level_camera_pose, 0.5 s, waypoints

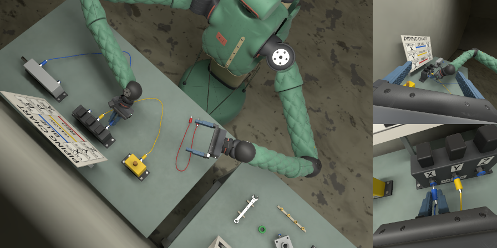R -181 1575 458, -46 73 -50, -74 0 68, 14. L 170 1254 318, -95 7 30, 31 3 95, 110. Camera 1634, 11 95 28, 99 -11 0
R455894365454573450426500568014 L542813329405507530531503595110

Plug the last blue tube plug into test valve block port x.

R452894362454573450426500567000 L542814329405507530531503595110
